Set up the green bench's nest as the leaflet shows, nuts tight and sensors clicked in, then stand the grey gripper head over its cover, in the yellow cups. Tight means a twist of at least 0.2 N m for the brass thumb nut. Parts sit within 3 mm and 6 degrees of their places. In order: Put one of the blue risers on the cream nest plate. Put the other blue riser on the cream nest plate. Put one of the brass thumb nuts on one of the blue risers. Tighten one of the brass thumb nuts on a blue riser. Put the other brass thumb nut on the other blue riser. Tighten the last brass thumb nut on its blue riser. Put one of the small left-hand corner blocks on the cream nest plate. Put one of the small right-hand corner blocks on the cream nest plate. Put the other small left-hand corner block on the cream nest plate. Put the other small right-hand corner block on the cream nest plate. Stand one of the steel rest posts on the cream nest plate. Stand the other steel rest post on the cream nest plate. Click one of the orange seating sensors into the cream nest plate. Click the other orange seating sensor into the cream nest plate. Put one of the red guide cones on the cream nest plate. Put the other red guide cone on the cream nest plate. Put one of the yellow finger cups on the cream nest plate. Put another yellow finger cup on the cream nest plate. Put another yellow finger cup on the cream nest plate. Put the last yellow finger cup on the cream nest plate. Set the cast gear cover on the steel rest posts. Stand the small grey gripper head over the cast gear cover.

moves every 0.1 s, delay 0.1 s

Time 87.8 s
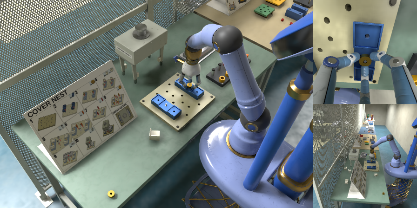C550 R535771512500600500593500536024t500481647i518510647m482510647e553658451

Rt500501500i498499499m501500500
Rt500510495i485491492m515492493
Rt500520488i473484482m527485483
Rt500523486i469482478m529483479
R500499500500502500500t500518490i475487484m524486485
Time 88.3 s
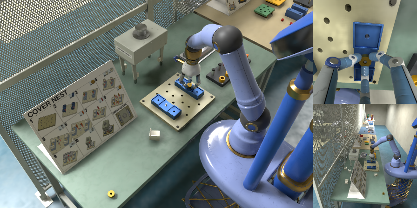C550 R535772512500600500593500536019t500484646i516508646m484510646e553658451

R501499500500509500500
R501499500500516500500
R501499500500521500500t500519489i473488483m524484483
R501500500500522500500t500522487i469488479m526481480
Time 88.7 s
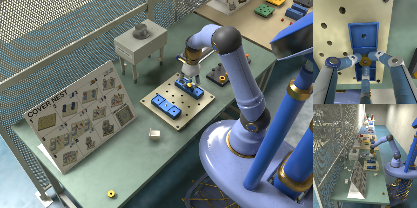C550 R535772512500600500598500521019t500484646i517506646m486511646e553658451

R501500500500522500500t500524485i465487476m528478477
R501499500500522500500t500526484i463487474m527476476
R500499501500522500500i463488474m526476477
R501499501500522499500m524475477
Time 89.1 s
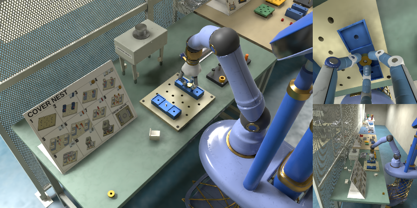C550 R535772512500600500600500494019t500483646i518506646m489513645e551658450

R501499501500522499500
R501499501500522500500i462490474m523473477
R501499501500522500500
R501499501500521499500t501526484i460492474m521470477
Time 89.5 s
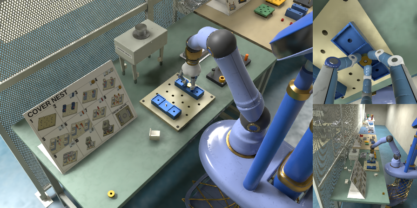C550 R535772512499600500592500461019t500483646i519504646m490514645e548659448

R502499501500515499500
Rt501526484i459495474m521469477
Rt501525484i458495473m524477478
hold
